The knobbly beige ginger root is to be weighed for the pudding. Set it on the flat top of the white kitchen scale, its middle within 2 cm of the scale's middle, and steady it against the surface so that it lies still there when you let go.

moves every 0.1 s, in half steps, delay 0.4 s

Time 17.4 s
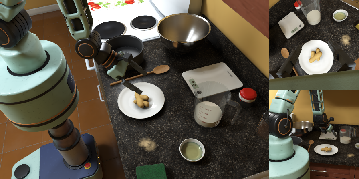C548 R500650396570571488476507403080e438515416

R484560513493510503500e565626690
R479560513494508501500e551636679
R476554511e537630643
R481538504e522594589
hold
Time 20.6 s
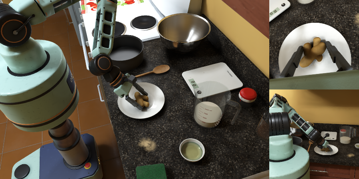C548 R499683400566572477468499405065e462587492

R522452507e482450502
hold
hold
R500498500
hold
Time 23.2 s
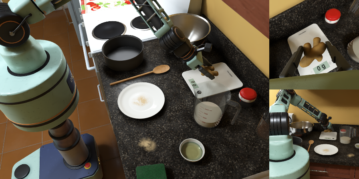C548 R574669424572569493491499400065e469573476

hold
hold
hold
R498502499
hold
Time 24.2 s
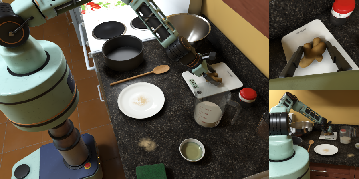C548 R579680426572569493491500400065e472584475

R500494500
R494480501
R487464501
R474444502
R464430503
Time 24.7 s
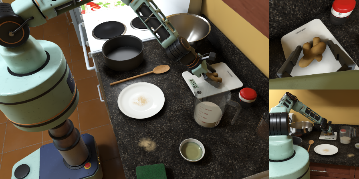C548 R578680426572569493491500400079e472584475

R452422504501500503500
R442420504e461416519
R438426507501500506500e458420520
R438434507e457426517
R446446505e462436510
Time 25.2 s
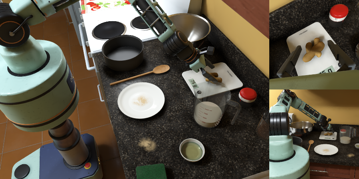C548 R575672426572569493491500400079e469576477

R456460502501500503500e469450506
R473476501e482470502
R487488501e492486502
hold
hold
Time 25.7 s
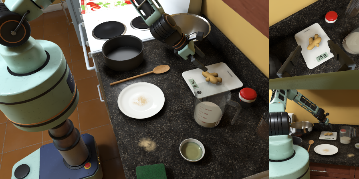C548 R562656428570571494491500400079e460559481

hold
R500500500
hold
hold
hold
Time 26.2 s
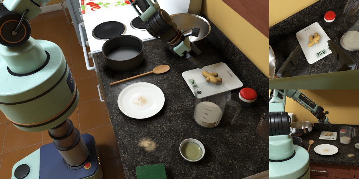C548 R558653428570571494491500400079e458555481

hold
hold
hold
hold
hold
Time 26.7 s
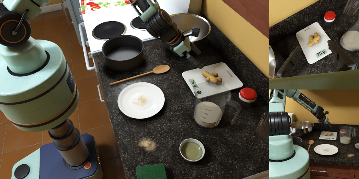C548 R558653428570571494491500400079e458555481

done
